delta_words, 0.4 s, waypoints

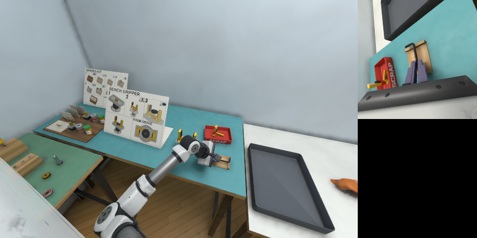R 195 592 436, 67 71 21, -27 50 -82, 5. Base. Camera 1479, 0 61 79, 100 0 0

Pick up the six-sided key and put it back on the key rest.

R down 6 near 1 tipaway 1 ccw 1 tipleft 1 close 5 B500500500
